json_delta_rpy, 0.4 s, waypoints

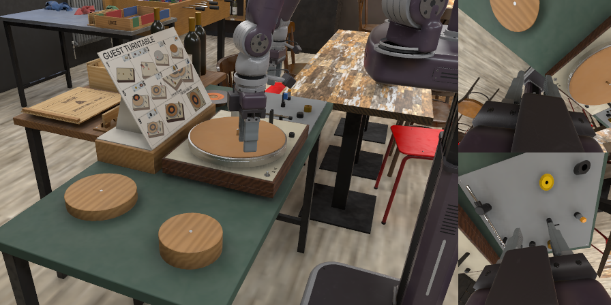R 498 -330 118, 0 3 -100, -6 -100 -3, 55. L 345 417 209, 1 -1 -100, 52 -85 1, 43. Base. Camera 81 1212 608, 32 -83 -46, -93 -37 2

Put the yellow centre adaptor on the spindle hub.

{"right": {"position": {"x": 12.5, "y": -40.8, "z": -73.9}, "rotation": {"roll": -1.2, "pitch": -0.1, "yaw": 3.4}}, "left": {"position": {"x": -9.0, "y": 10.4, "z": 3.5}, "rotation": {"roll": 0.7, "pitch": 0.1, "yaw": 3.7}}}
